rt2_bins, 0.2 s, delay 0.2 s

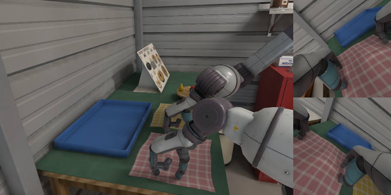R 651 158 840, -2 0 -100, 100 -3 -2, 10, tips 23 39 151, 23 85 153, 8 53 89. L 656 376 841, -2 0 -100, -100 2 2, 27, tips 22 -26 153, 21 -93 155, 9 -55 93. Base. Camera 594 848 1290, 23 -89 -38, -97 -24 -3

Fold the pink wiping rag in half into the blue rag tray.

0 128 128 127 128 128 128 202 128 130 128 128 128 128 128 128 128 128 128 128 128 128 128 233 127 129 128 128 126 128 128 128 129 128 128 128
